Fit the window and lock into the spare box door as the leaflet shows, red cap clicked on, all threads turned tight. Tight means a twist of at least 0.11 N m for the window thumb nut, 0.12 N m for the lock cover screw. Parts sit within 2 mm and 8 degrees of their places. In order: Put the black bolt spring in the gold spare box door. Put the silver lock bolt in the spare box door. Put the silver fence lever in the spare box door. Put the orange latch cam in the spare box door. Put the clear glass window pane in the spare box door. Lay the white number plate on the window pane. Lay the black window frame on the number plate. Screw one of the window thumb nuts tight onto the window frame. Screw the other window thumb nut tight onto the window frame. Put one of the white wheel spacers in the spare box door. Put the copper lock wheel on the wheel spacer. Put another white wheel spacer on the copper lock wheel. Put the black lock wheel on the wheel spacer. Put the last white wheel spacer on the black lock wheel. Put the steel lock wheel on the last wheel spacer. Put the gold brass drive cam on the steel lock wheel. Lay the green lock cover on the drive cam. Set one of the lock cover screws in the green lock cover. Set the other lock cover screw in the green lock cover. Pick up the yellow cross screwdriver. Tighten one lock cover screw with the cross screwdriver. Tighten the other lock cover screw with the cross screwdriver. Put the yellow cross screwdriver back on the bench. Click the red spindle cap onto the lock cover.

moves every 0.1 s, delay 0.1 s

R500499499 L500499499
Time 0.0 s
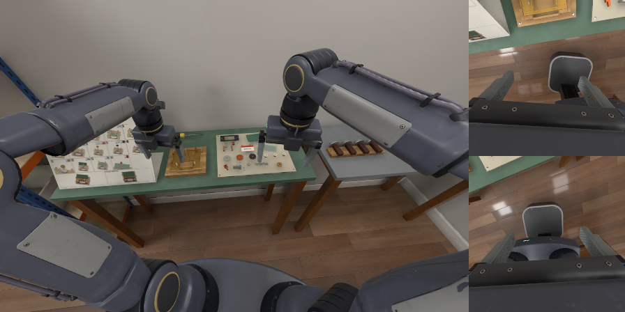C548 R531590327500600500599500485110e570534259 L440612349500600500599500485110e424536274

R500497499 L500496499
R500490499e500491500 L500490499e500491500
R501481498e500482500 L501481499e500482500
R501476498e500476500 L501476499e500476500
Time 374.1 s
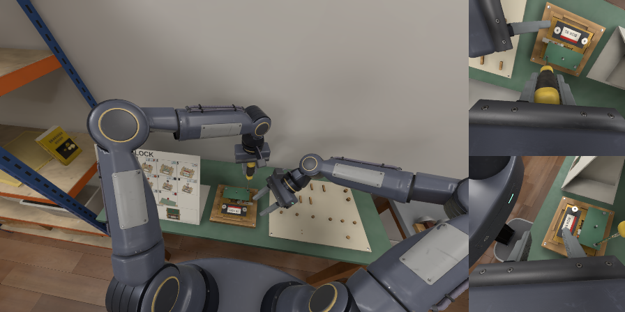C548 R519645321432570479471500596052e612573285 L513632349501600500401501488029e444553318

L500498499500447500500
L500499500500445500500
L499499500500444500500
L499499499500444500500e507495493
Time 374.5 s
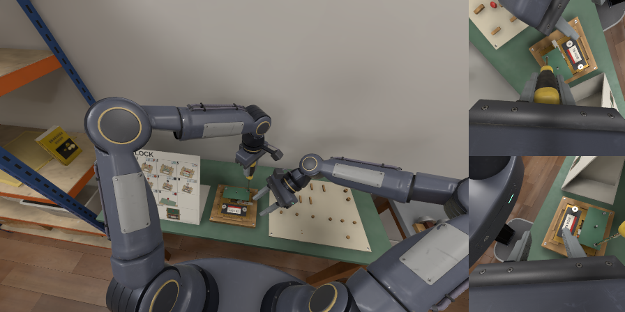C548 R519645321432570479471500596052e612573285 L513631349501600500443500418029e447549313

L499499499500443500500
L499499499500445500500
L499499499500444500500
L499499499500444500500
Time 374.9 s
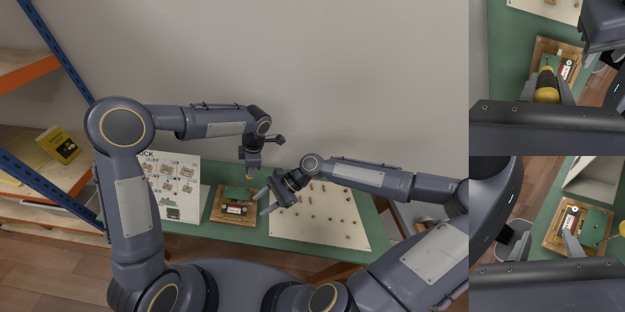C548 R519645321432570479471500596052e612573285 L513631349500600500509500400029e450547310

L499499499500443500500
L499499499500444500500
L499499499500443500500
L499499499500444500500
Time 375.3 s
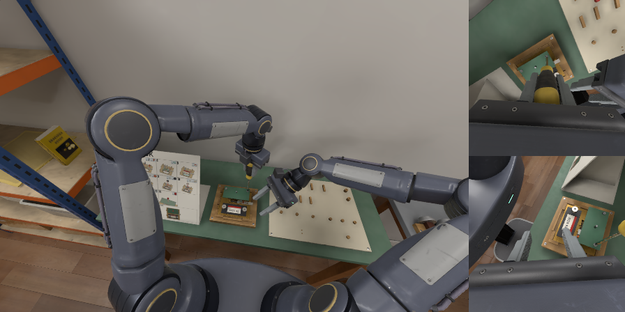C548 R519645321432570479471500596052e612573285 L513631349500600500578500438029e453544306

L499499499500444500500
L499499499500444500500
L499499499500444500500
L500499499500444500500
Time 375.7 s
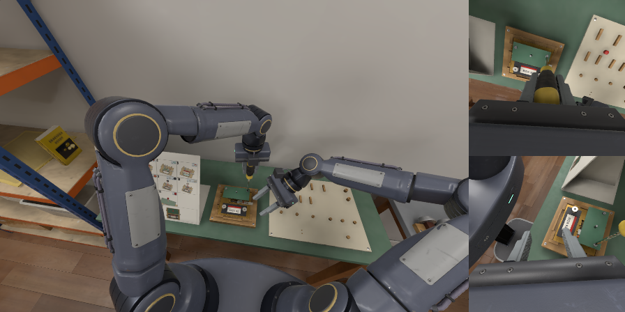C548 R519645321432570479471500596052e612573285 L513631349500600500597500523029e459542301

L500499499500444500500
L499499499500444500500
L499499499500443500500
L499499498500443500500
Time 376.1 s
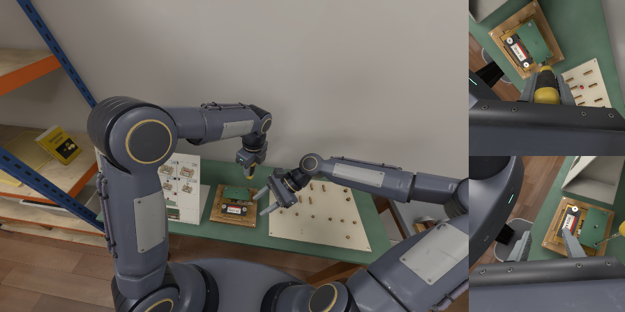C548 R519645321432570479471500596052e612573285 L513631349500600499552501585029e464540298

L499499499501443501500
L499499499500447501500
L499499499500465500500
hold
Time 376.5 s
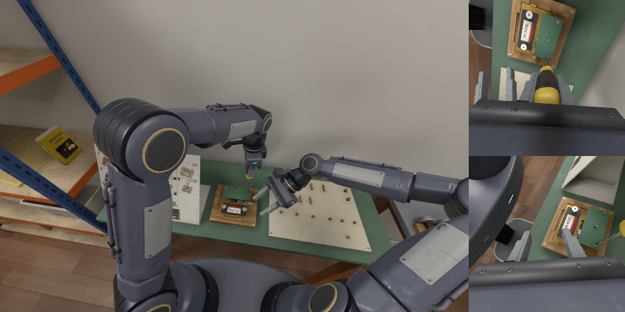C548 R519645321432570479471500596052e612573285 L513631349499600499489501599029e468540295

hold
hold
L499500499500500500500
hold
hold
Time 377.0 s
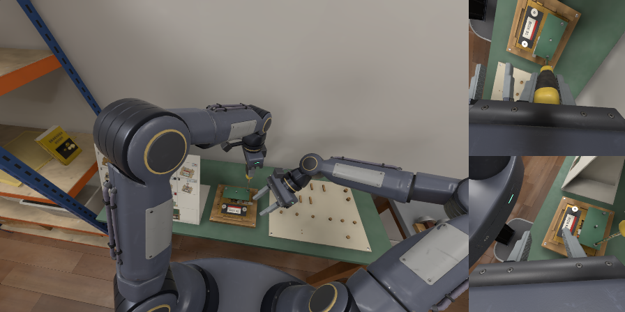C548 R519645321432570479471500596052e612573285 L513631349500600499484501599029e468540294

hold
L499501499
L500503499500501500500
L499503499500507500500e497501505
L499503499500517500500
L499503498500533499500
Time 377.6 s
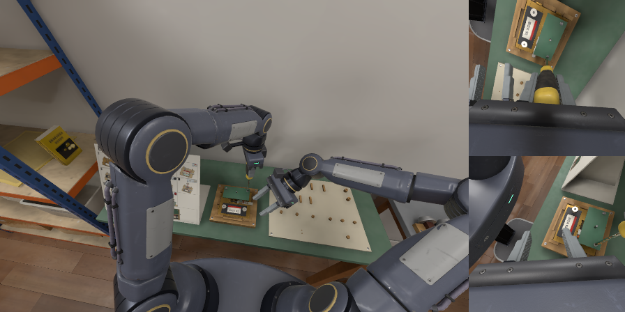C548 R519645321432570479471500596052e612573285 L513632349499600500490500600029e467540295

L499501498499547500500
L499501498499555500500
L499501499499555500500
L499501498499556500500
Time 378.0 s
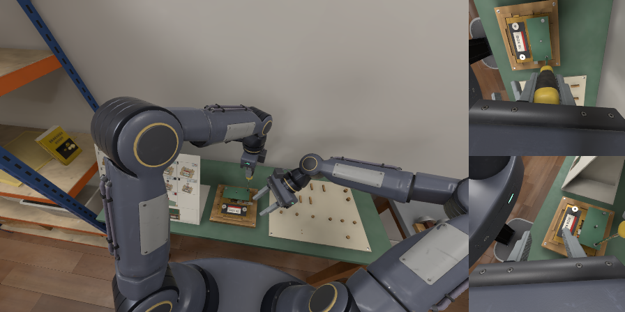C548 R519645321432570479471500596052e612573285 L513632349499600501552500585029e463541299

L499501498499556500500
L499501498499555500500
L499501499499555500500
L499501499499555500500
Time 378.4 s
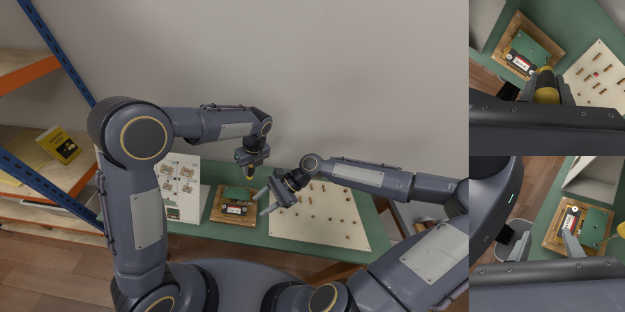C548 R519645321432570479471500596052e612573285 L513632349499600501597501525029e459542302

L499501499499556500500
L499501499499555500500
L499501498499556500500
L499501498500556500500
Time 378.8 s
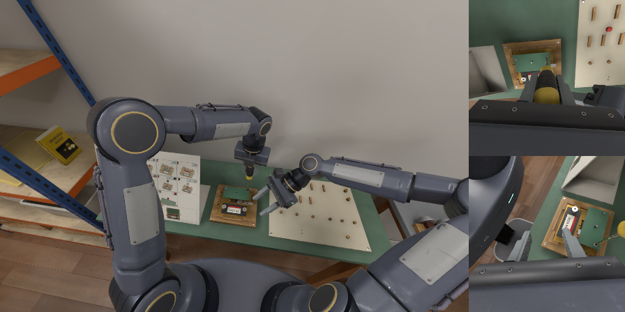C548 R519645321432570479471500596052e612573285 L513632349499600501586501449029e455544306

L499501498500555500500
L499501499499556500500
L499501499499556500500
L499501499499556500500e488510514
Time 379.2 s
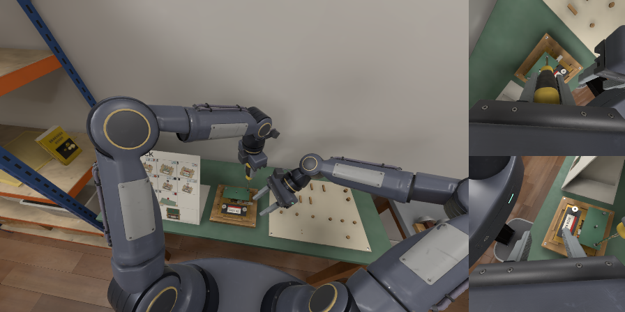C548 R519645321432570479471500596052e612573285 L513632349500600501527501404029e451546309

L499501499500556500500
L499501499499555499500
L500501499499555499500
L500501498500555500500
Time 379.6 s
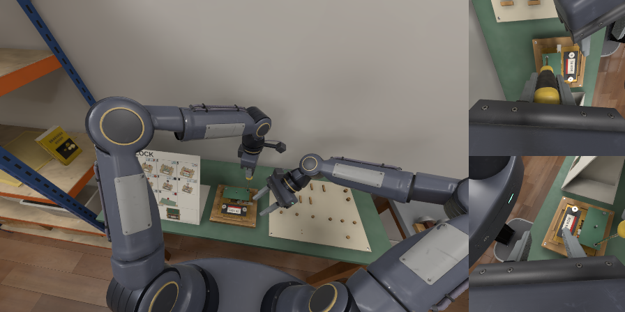C548 R519645321432570479471500596052e612573285 L513632349500600500451500413029e447550314

L500501498500556500500
L500501499499556499500
L499501499499552499500
L500501499499534499500
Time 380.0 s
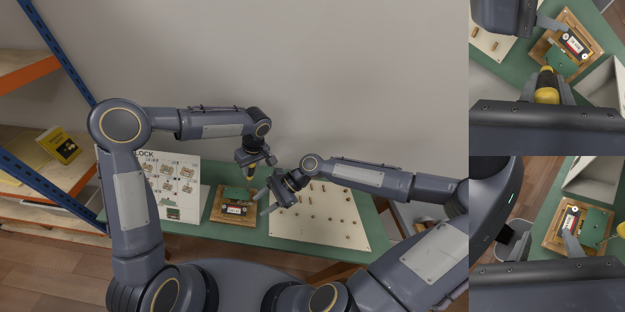C548 R519645321432570479471500596052e612573285 L513632349500600500404500472029e444554318

L500501498500515499500
hold
hold
L500498499
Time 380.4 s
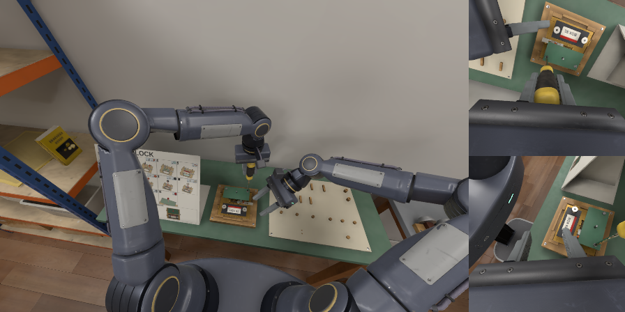C548 R519645321432570479471500596052e612573285 L513632349500600500400500493029e444554318

L500496499499496499500
L500496499499478499500
L500497498500457499500
L499498499500446500500
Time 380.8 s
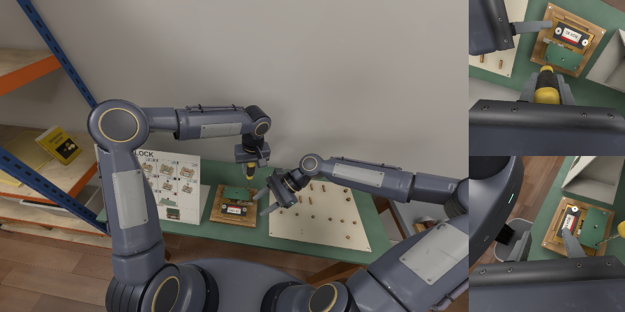C548 R519645321432570479471500596052e612573285 L513632349501600499404501473029e444552316

L499498499500444500500
L499499500500443501500
L500499499500444501500
L500499499500443500500e508495493
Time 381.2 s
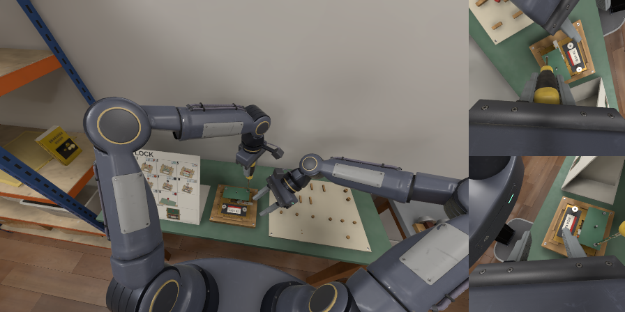C548 R519645321432570479471500596052e612573285 L513632349500600500452500413029e448548312

L499499499500444500500
L498499499500444500500
L499499499500444500500
L500499498500443500500
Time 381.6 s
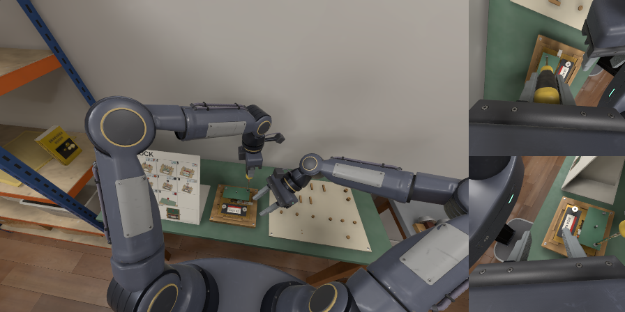C548 R519645321432570479471500596052e612573285 L513631349500600500529500404029e451546308

L499499499500444500500
L499499499501444500500
L499499499501445500500
L499499499500443500500
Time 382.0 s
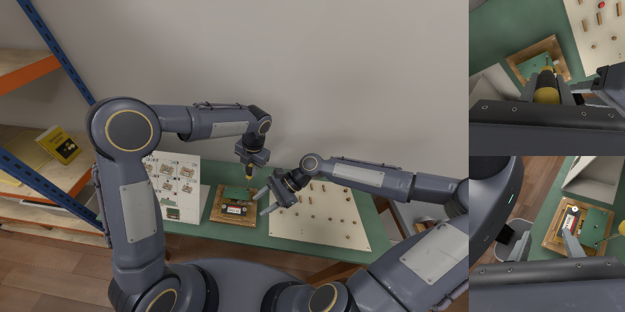C548 R519645321432570479471500596052e612573285 L513631349500600500584500445029e454544305

L499499499500443500500
L500499499500444500500
L500499499500444500500
L499499499500445500500
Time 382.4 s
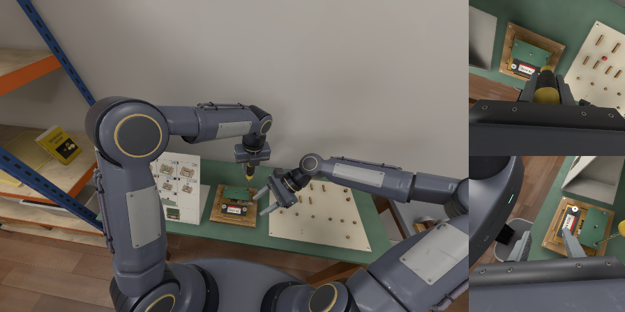C548 R519645321432570479471500596052e612573285 L513631349499600500597501523029e459542301

L499499499500444500500
L499499499501443500500
L499499499501443500500
L499500498500444500500
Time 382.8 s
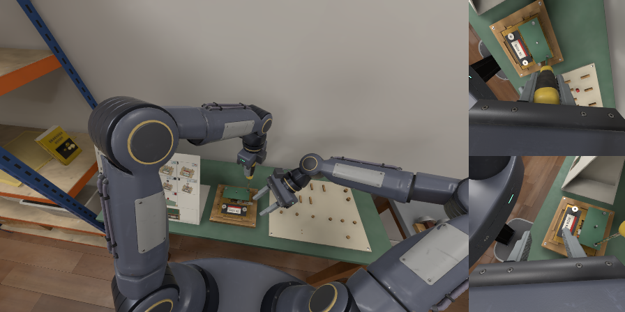C548 R519645321432570479471500596052e612573285 L513631349499600500543500590029e465540297

L499500499500448500500e509499495
L499499499500465500500
hold
hold
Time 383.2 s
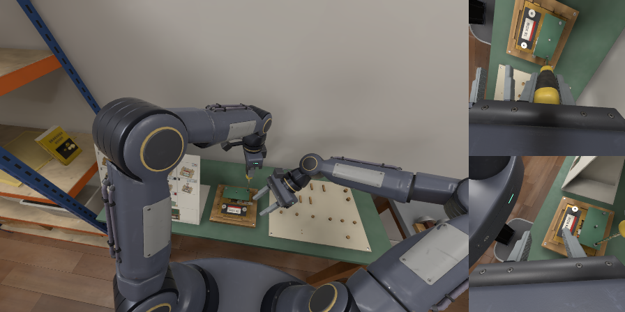C548 R519645321432570479471500596052e612573285 L513631349499600499484501599029e467540295

hold
hold
L499500499
L499502500
L499503499500501500500
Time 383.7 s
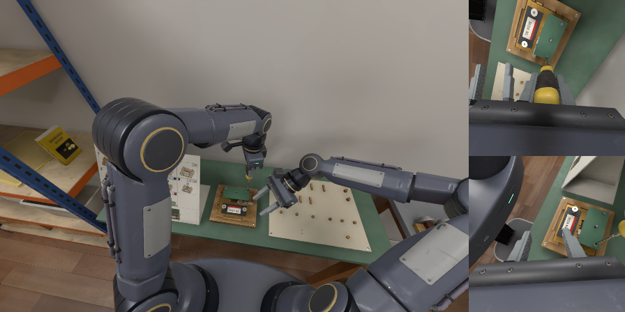C548 R519645321432570479471500596052e612573285 L513632349499600499484501599029e467540295

L499503499500507500500
L500502498500517500500
L500501498499533500500
L499501499499546499500
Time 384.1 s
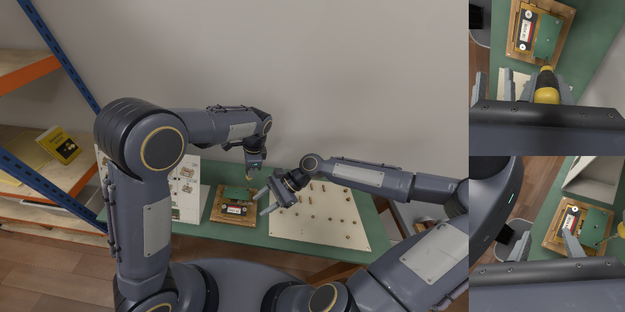C548 R519645321432570479471500596052e612573285 L513632349499600500508500600029e466540296

L499501499499554499500
L499501499499556499500
L499501498499555500500
L499501498499556500500
